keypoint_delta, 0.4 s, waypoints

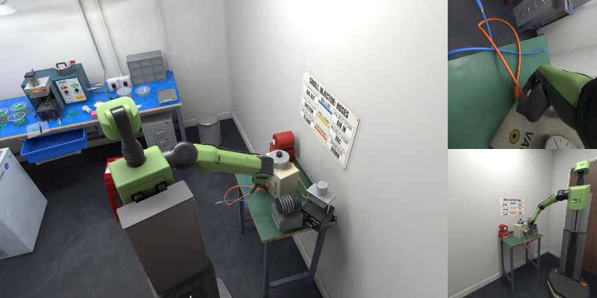R 147 1291 1128, 55 84 4, -45 25 86, 0, tips 18 38 105, 19 54 107, 7 45 63, -10 43 56. Base. Camera 2131, -5 65 76, 100 7 0

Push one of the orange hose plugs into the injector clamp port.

R499499498500501500500501500t503520487i505480484m500500500r500500500 B500500500
